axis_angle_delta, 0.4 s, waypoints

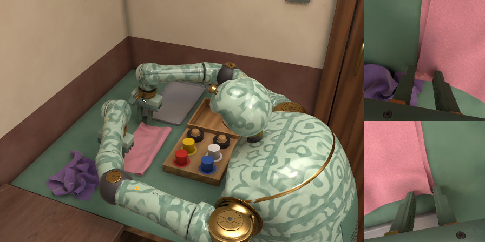R 699 -231 31, 16 4 -99, 98 12 16, 28. L 666 6 27, 14 2 -99, -98 -10 -14, 28. Base. Camera -40 808 955, 39 -70 -59, -88 -47 -3

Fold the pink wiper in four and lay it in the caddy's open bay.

right position: 0.2 0.1 2.6
left position: 0.3 0.0 2.6; gripper: 3.1
base: 0.0 0.0 0.0
